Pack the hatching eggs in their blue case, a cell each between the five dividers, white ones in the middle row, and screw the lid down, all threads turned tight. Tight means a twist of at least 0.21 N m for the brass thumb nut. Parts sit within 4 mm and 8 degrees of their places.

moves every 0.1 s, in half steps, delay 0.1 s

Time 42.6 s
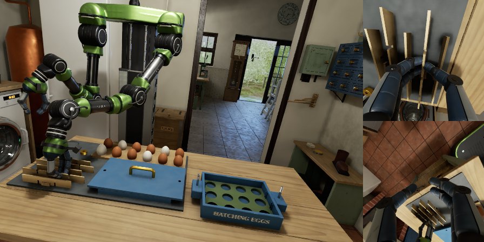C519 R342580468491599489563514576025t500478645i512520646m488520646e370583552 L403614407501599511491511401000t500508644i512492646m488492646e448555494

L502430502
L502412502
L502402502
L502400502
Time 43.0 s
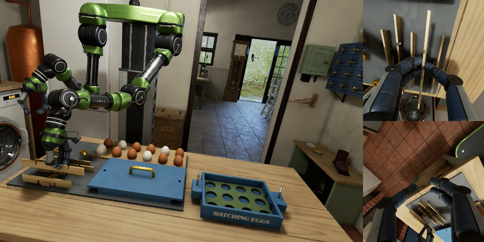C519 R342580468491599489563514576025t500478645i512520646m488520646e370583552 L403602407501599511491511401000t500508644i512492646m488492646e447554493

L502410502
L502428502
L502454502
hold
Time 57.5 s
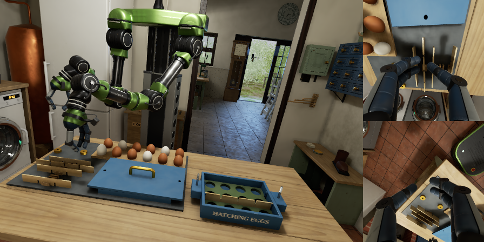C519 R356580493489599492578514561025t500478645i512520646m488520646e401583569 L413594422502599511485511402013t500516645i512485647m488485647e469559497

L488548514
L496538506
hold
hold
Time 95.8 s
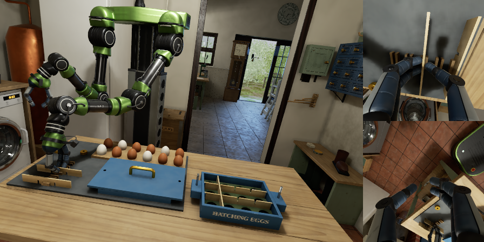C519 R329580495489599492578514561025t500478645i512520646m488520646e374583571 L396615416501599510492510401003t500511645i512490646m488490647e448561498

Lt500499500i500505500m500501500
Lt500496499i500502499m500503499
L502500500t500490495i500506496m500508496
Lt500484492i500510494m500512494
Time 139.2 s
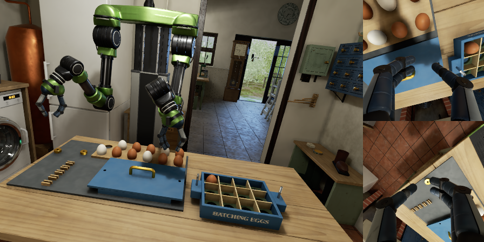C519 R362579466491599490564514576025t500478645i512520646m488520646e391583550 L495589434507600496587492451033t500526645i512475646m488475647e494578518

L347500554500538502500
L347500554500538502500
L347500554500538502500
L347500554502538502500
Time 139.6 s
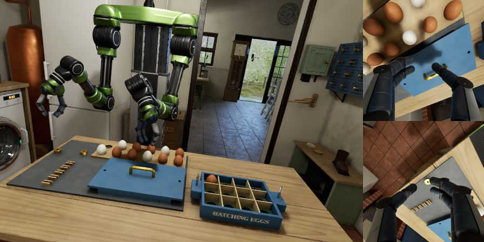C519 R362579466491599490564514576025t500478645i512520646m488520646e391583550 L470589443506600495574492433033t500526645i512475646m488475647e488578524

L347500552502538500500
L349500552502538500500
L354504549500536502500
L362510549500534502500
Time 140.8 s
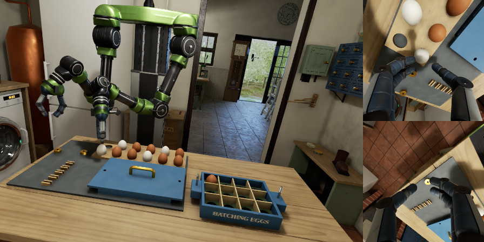C519 R362580466491599490564514576025t500478645i512520646m488520646e391583550 L421599459503600494541493409033t500526645i512475646m488475647e475577528

hold
hold
hold
L504498501
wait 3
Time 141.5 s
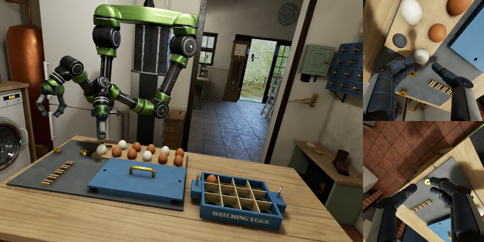C519 R362580466491599489564514576025t500478645i512520646m488520646e391583550 L422599459503600494541493409033t500526645i512475646m488475647e476577528

Lt500504500i500496500m500496500
hold
Lt500504500
Li500498500
L502502500
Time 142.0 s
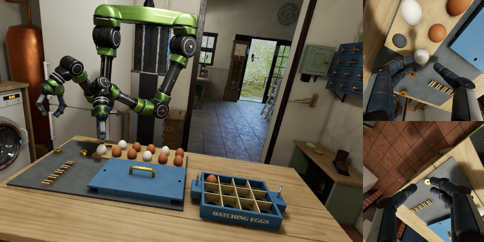C519 R362580466491599489564514576025t500478645i512520646m488520646e391583550 L422599459503600494541493409041t500530646i512472647m488471647e476577528

L500514500
L500528500
L500538500
L500542500
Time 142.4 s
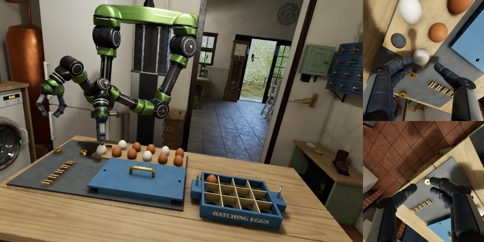C519 R362580466491599489564514576025t500478645i512520646m488520646e391583550 L421603458503600494541493409042t500530646i512471647m488471647e476577529

L500538500
L502534502
L502522502
hold
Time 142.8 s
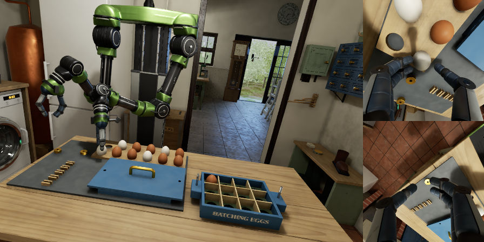C519 R362580466491599489564514576025t500478645i512520646m488520646e391583550 L421609458503600494540493409042t500530646i512471647m488471647e478578530

hold
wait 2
Lt500495500i500505500m500505500
L502500502
Lt500495500i500505500m500505500
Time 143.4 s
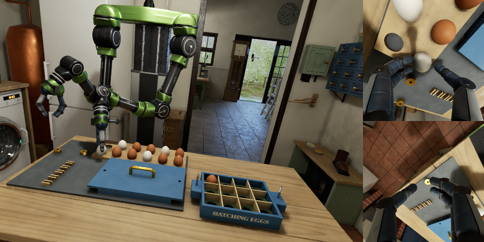C519 R362580466491599489564514576025t500478645i512520646m488520646e391583550 L421609458503600494541493409038t500528646i512473647m488473647e478578530

Lt500495500i500505500m500505500
L502500500t500495500i500505500m500505500
Lt500495500i500505500m500505500
Lt500498499i500501499m500502499
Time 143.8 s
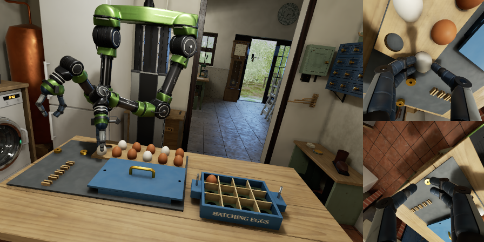C519 R362580466491599489564514576025t500478645i512520646m488520646e391583550 L421610458503600494540493409029t500523646i512477647m488478647e478578530

Lt500495498i500504499m500504499
Lt500491497i500506498m500507498
L502496502m500507498
L502476502i500507498m500508498
L502450502
L502418502
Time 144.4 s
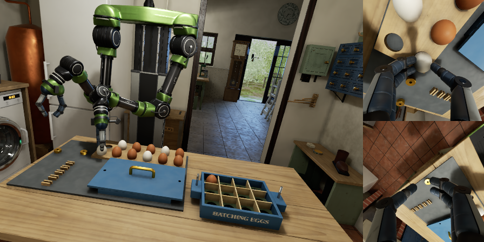C519 R362580466491599490564514576025t500478645i512520646m488520646e391583550 L421608458503600494541493409027t500522645i512478647m488478647e477578529

L504396501
L517386495500496500500
L536386484500490500500
L569404471500482500500
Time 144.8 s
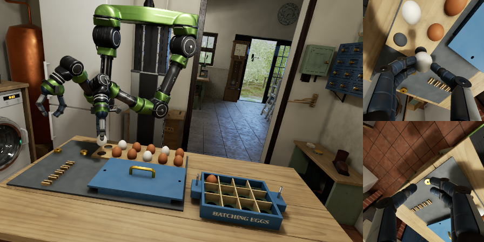C519 R362580466491599489564514576025t500478645i512520646m488520646e391583550 L422592458503600493541493409027t500522645i512478646m488478647e473575526

L598424458502476500500
L624450449502470498500
L638468441500468498500
L644484438500464498500
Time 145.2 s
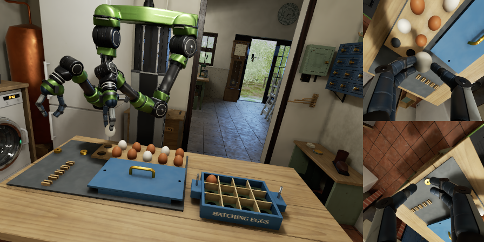C519 R362580466491599489564514576025t500478645i512520646m488520646e391583550 L438580451503600495554494416027t500522645i512478646m488478647e476574520

L649492437500464500500
L649496437498462500500
L651498435498464500500
L651500435498464498500
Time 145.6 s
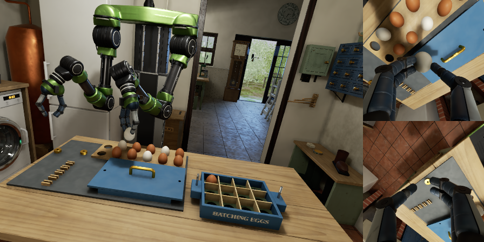C519 R362580466491599489564514576025t500478645i512520646m488520646e391583550 L462578440504600495570494429027t500522645i512478646m488478647e484575515

L651500435500464498500
L649498435500462498500
L649498435498462498500
L649498435498462498500
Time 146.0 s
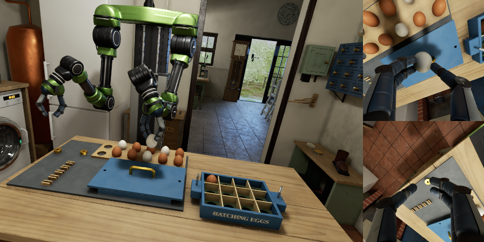C519 R362579466491599489564514576025t500478645i512520646m488520646e391583550 L487579429505600497583494445027t500522645i512478646m488478647e491572507

L647500437498464498500
L642502438498466500500
L638506441498466500500
L631512444498468500500
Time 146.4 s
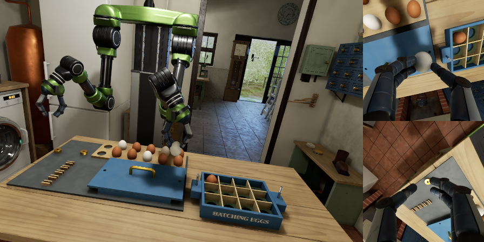C519 R362579466491599489564514576025t500478645i512520646m488520646e391583550 L511579418506600498593494463027t500522645i512478646m488478647e499568498

L624518449498470498500
L613526453500472498500
L602536457498474498500
L584548463498478500500
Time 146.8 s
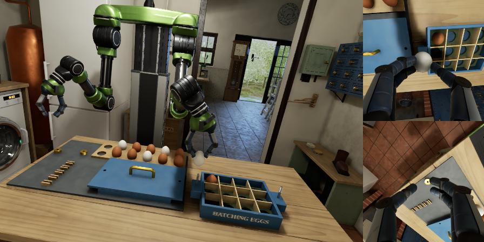C519 R362579466491599489564514576025t500478645i512520646m488520646e391583550 L532583409507600500598493480027t500522645i512478646m488478647e507563491

L565560472498484500500
L540564483498490500500
L520560494
L506542499
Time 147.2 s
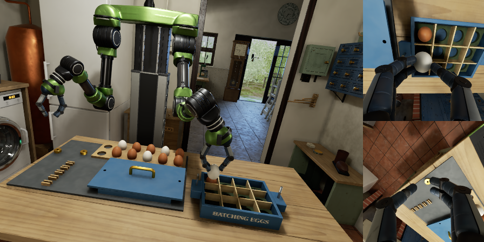C519 R362579466491599489564514576025t500478645i512520646m488520646e391583550 L542592404507600500599493489027t500522645i512478646m488478647e510561489

hold
hold
hold
hold
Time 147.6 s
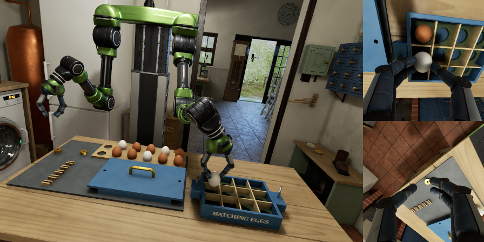C519 R362579466491599489564514576025t500478645i512520646m488520646e391583550 L543597404507600499599493490027t500522645i512478646m488478647e510562490

hold
hold
L497496504
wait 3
L498516502
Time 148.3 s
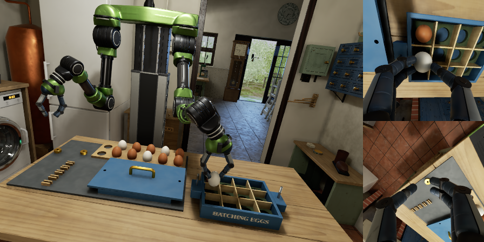C519 R362579466491599490564514576025t500478645i512520646m488520646e391583550 L542596404507600499599493489027t500522645i512478646m488478647e510562490

L496536501
L496550501
L498550502
L500544502
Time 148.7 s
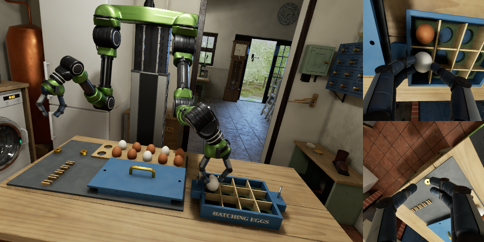C519 R362579466491599490564514576025t500478645i512520646m488520646e391583550 L542603404507600499599493489027t500522645i512478646m488478647e510563491

L500538502
L500524502
hold
hold
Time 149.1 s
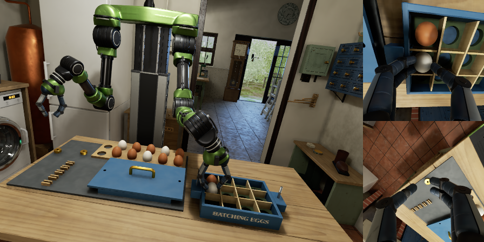C519 R362579466491599489564514576025t500478645i512520646m488520646e391583550 L542608404507600499599493490027t500522645i512478646m488479647e510563491

hold
L500502502t500496499i500504499m500504499
L500504502t500499500i500500501m500500501
Lt500501500i500498500m500498500
L498498502t500502500i500497500m500497500
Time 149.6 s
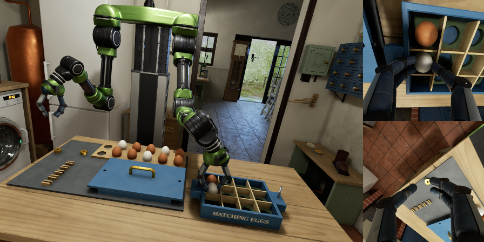C519 R362579466491599489564514576025t500478645i512520646m488520646e391583550 L542608404507600499599493490029t500524646i512478647m488478647e510563491

L497478504
L497450504i500497500m500497500
L493416507500502500500m500497500
L483394513500506500500t500501500m500498500
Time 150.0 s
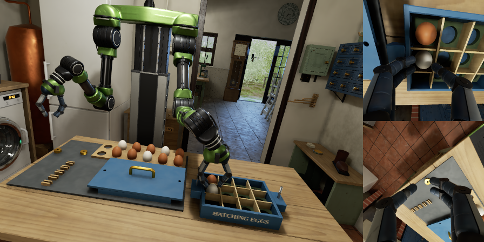C519 R362579466491599490564514576025t500478645i512520646m488520646e391583550 L542602404507600499599493489032t500525646i512475646m488476647e510563491

L457394532500516500500
L429406553500526500500
L400434572502536500500
L382454585502544500500
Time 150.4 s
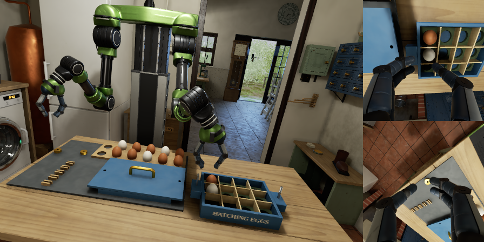C519 R362579466491599490564514576025t500478645i512520646m488520646e391583550 L532587410507600498597493477034t500526646i512475646m488475647e506566495

L370476595502548500500
L365488598500550500500
L362496602502550500500
L362498602502552500500
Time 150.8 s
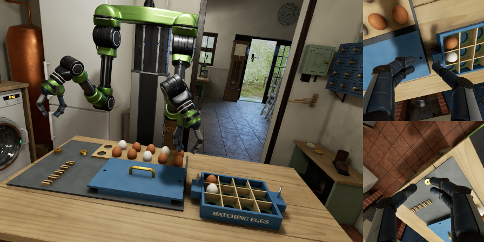C519 R362579466491599490564514576025t500478645i512520646m488520646e391583550 L510583426506600496587493452034t500526646i512475646m488475647e498574510

L362500602502552500500
L362502602502552500500
L360502601502552502500
L360500601502552502500
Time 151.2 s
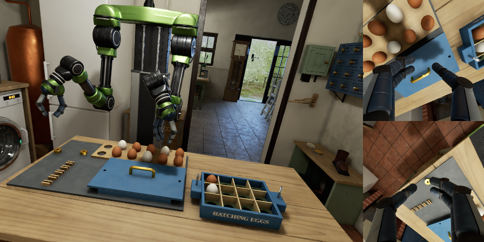C519 R362579466491599490564514576025t500478645i512520646m488520646e391583550 L487583442506600495569492428034t500526646i512475646m488475647e494579524

L363500600502552502500
L365502598502552502500
L370508595502550502500
L374512592502548502500
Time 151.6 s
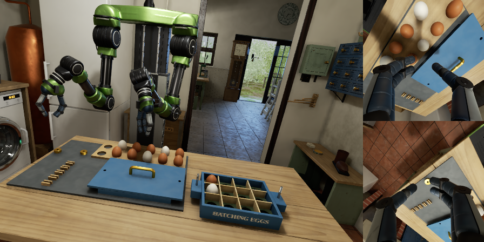C519 R362579466491599490564514576025t500478645i512520646m488520646e391583550 L465584458504600494546493411034t500526646i512475646m488475647e493582534

L384520585502544500500
L393528579502540502500
L409544568502534502500
L426558555500528502500
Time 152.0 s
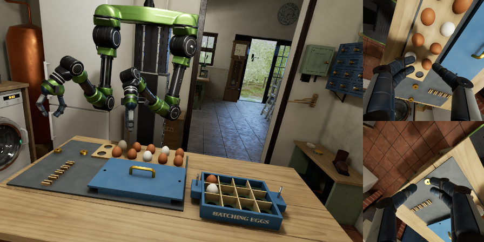C519 R362579466491599490564514576025t500478645i512520646m488520646e391583550 L449587470503600493526493404034t500526646i512475646m488475647e493582539

L452566536
L476564520500510502500
L492546511
hold
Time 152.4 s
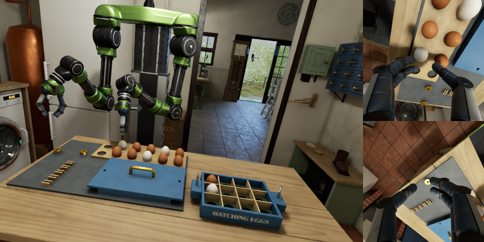C519 R362579466491599490564514576025t500478645i512520646m488520646e391583550 L441598475502600493516493402034t500526646i512475646m488475647e497583545

L500508502
hold
hold
hold
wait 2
